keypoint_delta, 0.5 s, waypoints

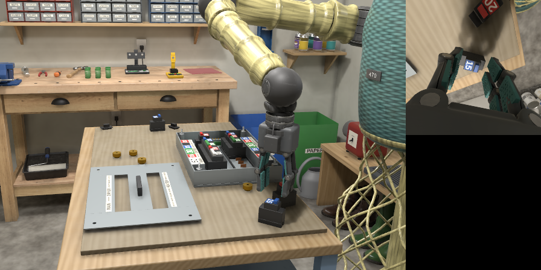R 178 419 935, 1 100 1, 87 0 -50, 48. Base. Camera 528, 1 31 95, 100 -2 0

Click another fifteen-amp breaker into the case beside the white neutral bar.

R501536502495499501504500498 B500500500
